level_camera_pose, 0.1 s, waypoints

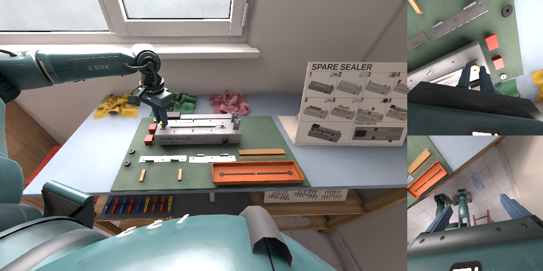R 419 133 106, -1 100 0, 95 1 -31, 110. L -153 340 416, 0 100 0, -81 0 59, 20. Base. Head 18 45. Camera 438, 0 71 71, 100 0 0
R605533277499600500595501469110 L462585354500600500419500559020 B500500500 E500500

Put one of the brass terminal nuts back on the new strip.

R605533277500600500595500469110 L462585354500600501418500557030 E496497
